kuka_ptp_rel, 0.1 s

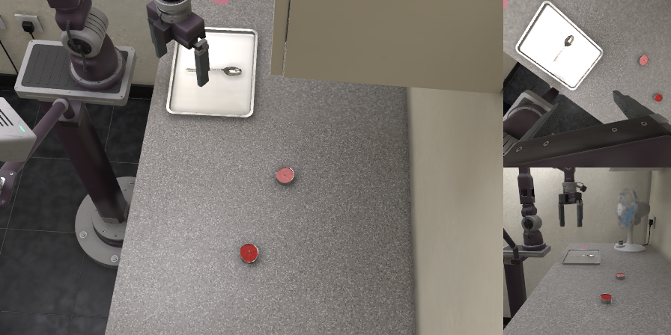R joints 4 -7 3 124 -6 63 -51, 329 -71 215, 1 -10 -99, 81 -59 7, 110. Camera 530 -821 1223, -3 46 -89, 100 9 1

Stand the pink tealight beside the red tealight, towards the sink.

; hold
